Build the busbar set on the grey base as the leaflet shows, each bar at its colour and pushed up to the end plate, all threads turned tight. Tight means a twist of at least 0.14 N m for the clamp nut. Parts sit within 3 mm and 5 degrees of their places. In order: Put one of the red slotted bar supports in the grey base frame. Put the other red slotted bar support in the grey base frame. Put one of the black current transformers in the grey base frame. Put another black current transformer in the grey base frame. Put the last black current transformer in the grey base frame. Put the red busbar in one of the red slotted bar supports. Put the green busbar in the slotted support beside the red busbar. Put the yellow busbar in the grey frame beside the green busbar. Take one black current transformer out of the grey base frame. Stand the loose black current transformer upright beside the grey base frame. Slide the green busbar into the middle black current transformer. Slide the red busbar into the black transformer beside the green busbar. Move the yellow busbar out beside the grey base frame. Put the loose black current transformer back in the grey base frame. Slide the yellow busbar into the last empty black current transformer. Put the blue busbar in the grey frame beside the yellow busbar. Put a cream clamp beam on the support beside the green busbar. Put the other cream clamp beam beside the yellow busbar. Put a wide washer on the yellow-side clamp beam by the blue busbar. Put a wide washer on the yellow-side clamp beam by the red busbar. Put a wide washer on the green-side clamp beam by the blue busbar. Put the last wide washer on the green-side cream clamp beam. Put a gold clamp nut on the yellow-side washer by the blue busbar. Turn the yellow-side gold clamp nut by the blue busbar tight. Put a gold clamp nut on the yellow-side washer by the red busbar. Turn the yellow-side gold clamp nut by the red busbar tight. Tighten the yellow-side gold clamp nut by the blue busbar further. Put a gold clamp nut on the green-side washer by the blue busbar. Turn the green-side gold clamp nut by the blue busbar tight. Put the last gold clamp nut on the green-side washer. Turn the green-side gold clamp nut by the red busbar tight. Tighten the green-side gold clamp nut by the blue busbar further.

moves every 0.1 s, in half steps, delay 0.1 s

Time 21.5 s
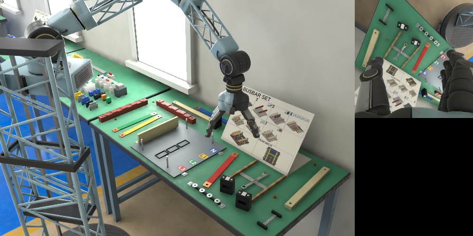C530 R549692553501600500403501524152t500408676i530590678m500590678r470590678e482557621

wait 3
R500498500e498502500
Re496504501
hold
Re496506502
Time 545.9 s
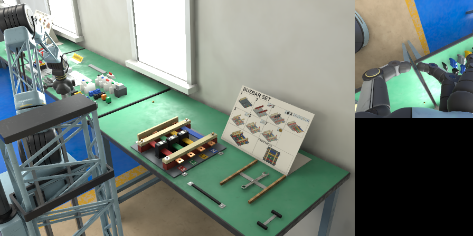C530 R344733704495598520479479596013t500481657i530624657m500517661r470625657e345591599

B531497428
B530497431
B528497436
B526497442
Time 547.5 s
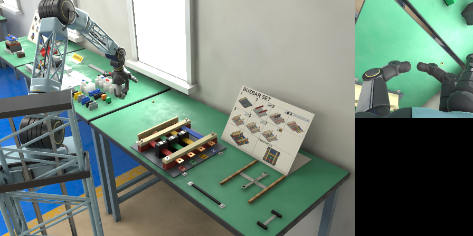C530 R417733725505598520523479595013t500481657i530624657m500517661r470625657e374591632

hold
hold
R514508516500490500500 B500500500
R529520535500476500500
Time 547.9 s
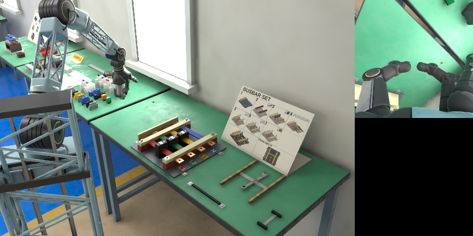C530 R418733726504598521521479596013t500481657i530624657m500517661r470625657e375592633

R543532553500466500500
R551536564500458500500
R558538571502452502500
R562542575502450502500
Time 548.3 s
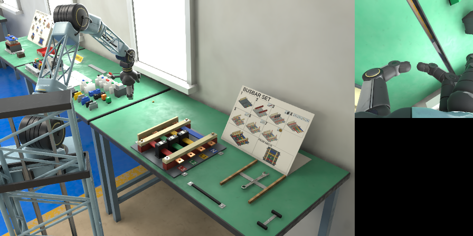C530 R427739737499598520496480598013t500481657i530624657m500517661r470625657e385599640

R564542576502452500500
R560540577502452500500
R558540573502452502500
R557538569502454502500
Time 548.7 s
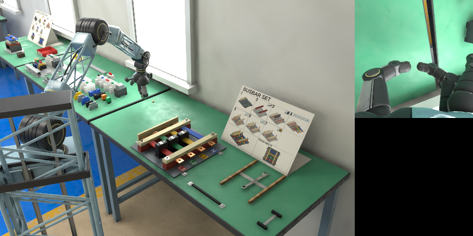C530 R442749755491598517457480588013t500481657i530624657m500517661r470625657e407623652

R551536564504458499500
R544532559504464499500
R538530547502470500500
R526532533502480500500
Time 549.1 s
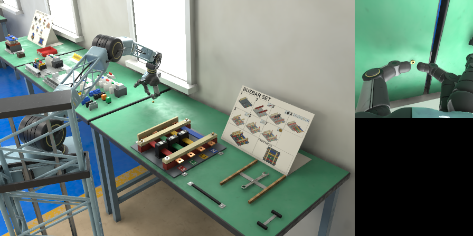C530 R451756766486598515436479574013t500481657i530624657m500517661r470625657e415640658

R514528518502490500500
R505512507502496500500
hold
hold
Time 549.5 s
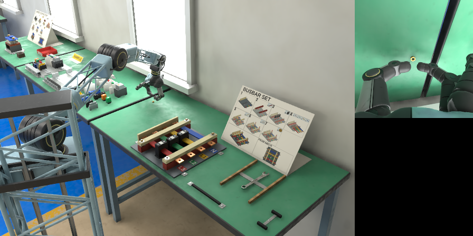C530 R454760770485598514430479568013t500481657i530624657m500517661r470625657e418653661

hold
hold
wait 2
R496514501500504500500
R492528501500506500500
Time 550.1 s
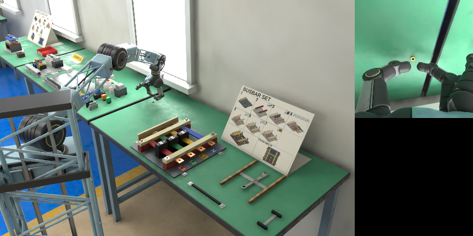C530 R454760770485598515430479568013t500481657i530624657m500517661r470625657e418652661

R494532501
R498524500
R500518500
R500514500
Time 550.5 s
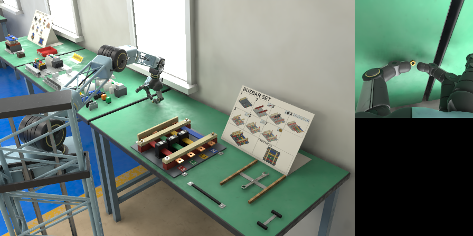C530 R453766770485598515432479570013t500481657i530624657m500517661r470625657e418655662

R500508500
Rt500499501
hold
hold
R500502500t500503501m500496500
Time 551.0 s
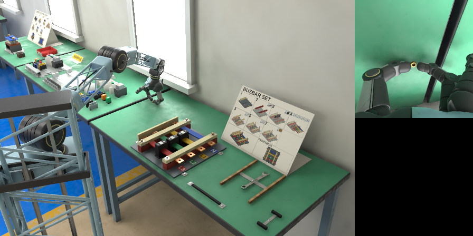C530 R453767770486598515432479570012t500481657i530624657m500517661r470625657e418656663

R500500500t500505501m500494500
hold
Rt500504500m500494499
Rt500500499m500497498r500500501
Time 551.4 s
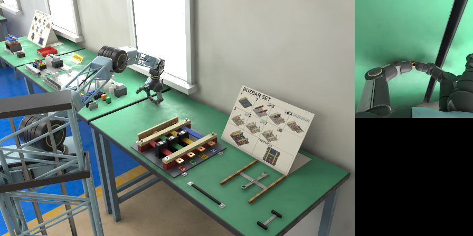C530 R453767770486598515432479570005t500484658i530624657m500513661r470625657e418656662

Rt500501498i500498502m500494496r500495504
Rt500502498i500495505r500493506
R500494500i500493506m500493496r500491508
R500488498500502500500i500492506m500494497r500495504
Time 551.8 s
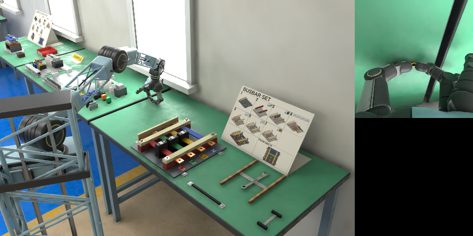C530 R453767770486598515432479570005t500484658i530622659m500513661r470617664e418656662

R502478484500508500500t500503498i500492506r500497502
R504474465500514500500i500492506r500497502
R508470440500522500500i500492505r500497502
R512472420498530500500i500492505r500496503
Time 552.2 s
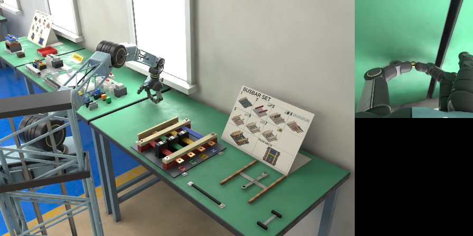C530 R454762763487598517440479577005t500484658i530610668m500513661r470612668e418643658

R514472405498534500500i500492505
R513472397500534500500i500493504r500498501e485400449
R512474394500532500500i500494503r500501499
R512476394498530500500
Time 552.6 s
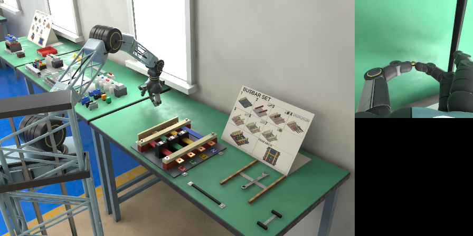C530 R456757745491598520458479588005t500484658i530602673m500513661r470608670e416627649

R512478394498528500500r500498501
R513478395498524500500
R512478394498522500500
R512480394498520500500r500496502
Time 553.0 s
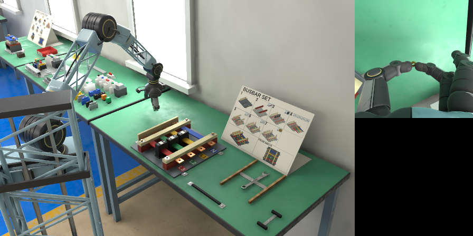C530 R459752719496598521479478595005t500484658i530600673m500513661r470607670e414606634

R513482395498516500500
R513482395498514500500
R512484394498514500500r500497502
R514484393498514502500
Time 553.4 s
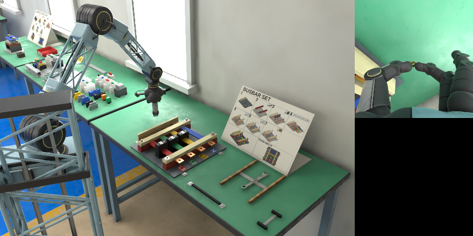C530 R462748696499598522490478597005t500484658i530600673m500513661r470603672e413595621

R516486393498512502500
R516486393498512500500
R515486395498512500500
R515488395498510500500
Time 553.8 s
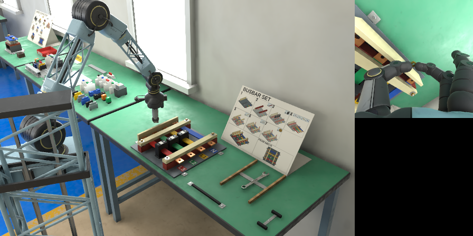C530 R465745673500598522500478598005t500484658i530600673m500513661r470601674e413587607

R519490395498510500500
R518490393498512500500
R518490393498512500500e494478450
R521492394498512500500e494480454
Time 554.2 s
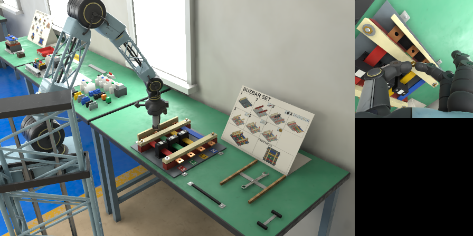C530 R469743649502598521508479597005t500484658i530600673m500513661r470601674e413582594

R521494394498514500500
R521496394498516500500
R520498392498516502500
R521498394500518502500
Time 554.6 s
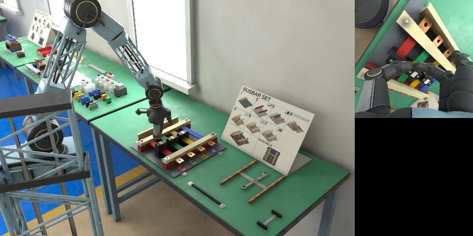C530 R472742630504598521517479596005t500484658i530600673m500513661r470601674e413579586

R521502394500522500500
R521504394498524500500
R522506402498524500500
R518508409498524500500
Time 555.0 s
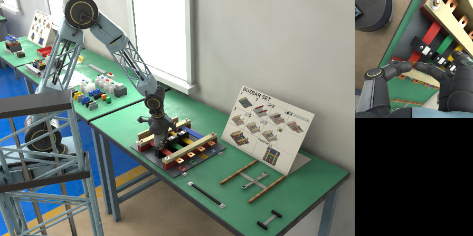C530 R477743607507598520533479592005t500484658i530600673m500512661r470601674e413577576

R512516434498518500500
R505524463498512500500
R502520486
R501508496
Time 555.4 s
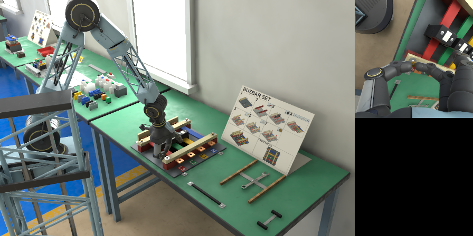C530 R479746594509598519544479587005t500484658i530600673m500512661r470601674e417578571

hold
hold
hold
hold
hold
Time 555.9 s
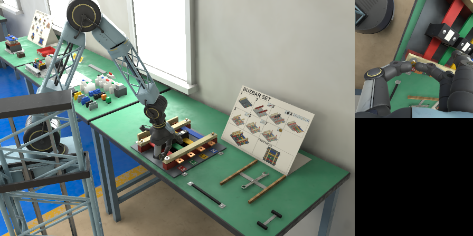C530 R479747594509598518544480588005t500484658i530600673m500512661r470601674e418578571

R504500501
R508502503502500498500
R508502503
hold
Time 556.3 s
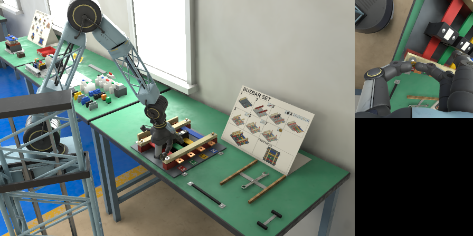C530 R481747595510598519543479588005t500484658i530600673m500512661r470601674e418579570

hold
hold
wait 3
R500502500498498500500
R500506500498498502500
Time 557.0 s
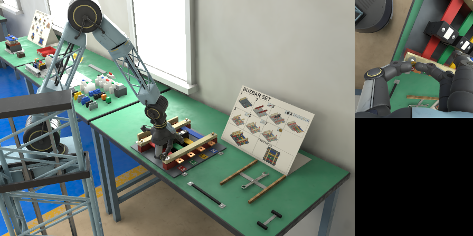C530 R481747595510598519543479588005t500484658i530600673m500512661r470601674e418579570

hold
R500502500
R498502500
R498504500
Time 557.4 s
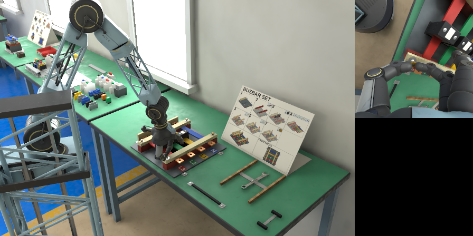C530 R481748595509598518543480588005t500484658i530600673m500512661r470601674e419579571

R500506500
R500506500
R500506500
R500506500
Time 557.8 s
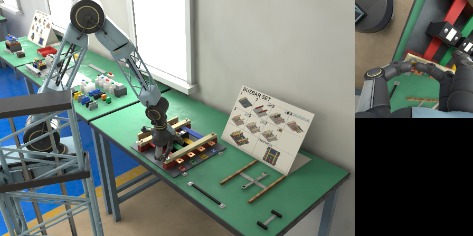C530 R480749595509598518543480588005t500484658i530600673m500512661r470601674e420580571

R500504500
hold
hold
hold
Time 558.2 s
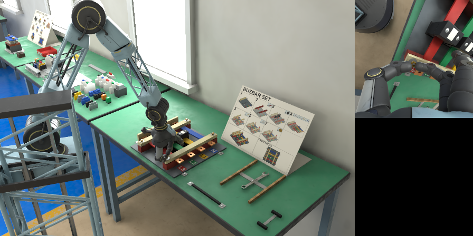C530 R481750595509598518543480588005t500484658i530600673m500513661r470601674e421580571

R498500500500530500500t500504498i500498501m500492496
R498500500500560500500i500497502r500499500
R496500501500572498500i500496502
R498500500500566498500r500498501
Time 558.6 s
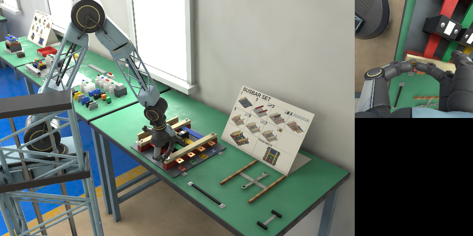C530 R481750595512598516561480577005t500484658i530599674m500513661r470601674e419580574

R498500500498560500500i500497501r500496502
R498500500498558500500e477502553
R498500502500556500500
R498500500500556500500e480504545
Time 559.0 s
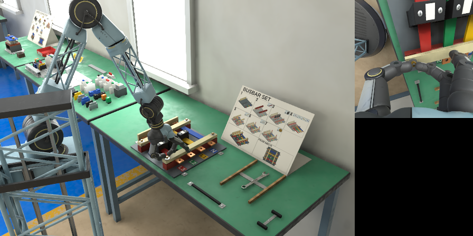C530 R481750595519598508589480541005t500485658i530595676m500513661r470597675e415580585

R498500500498556500500e480506549
R498500500498556500500m500491494r500498500e479508553
R498500500500556500500e479510555
R498500502500558500500e479512555
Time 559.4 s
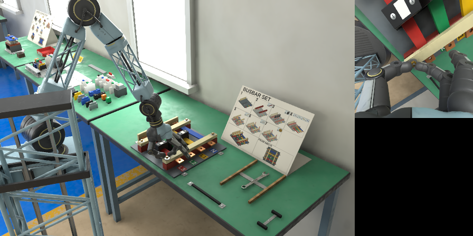C530 R481750595520598499598480495005t500485658i530595676m500513661r470595676e410582598

R498500502498558500500e481514553
R498500500498558500500
R498500500498562500500
R498500502498568500500
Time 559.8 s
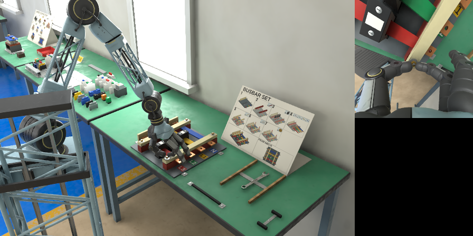C530 R481750595518598492589480459005t500485658i530595676m500513661r470594676e407584606

R498502502498572498500
R500502502498584498500
R500502500500594500500
R502502500500600500500e493564584
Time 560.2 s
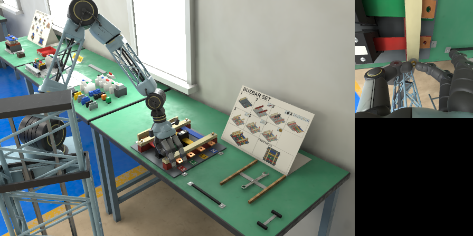C530 R481750595510598482546480414005t500485657i530595676m500513661r470595676e401596630

R502500500498604500500
R502500500498604500500
R504502499498598500500t500504498m500496498
R504502498500562500500m500498500
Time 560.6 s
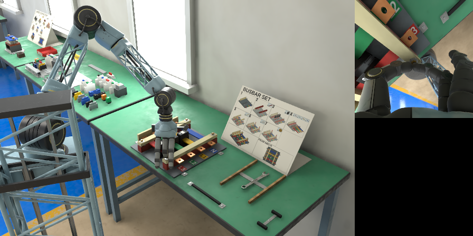C530 R481750596496598480482480404000t500485657i530595676m500506657r470595676e401607642

hold
Rt500504499m500498500
Rm500497499
R498500496t500505498m500496499
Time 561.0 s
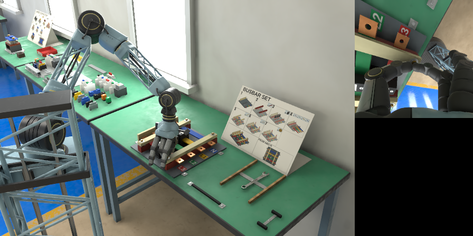C530 R481750596491598482456480412000t500486657i530595676m500506657r470595676e403612645

R498498496t500504499i500496502m500498500r500496502
Rt500502499i500501500m500501501r500501500
Rt500504498i500507497m500498499r500507497
R500500500500500500500t500502499i500508496m500501500r500508496
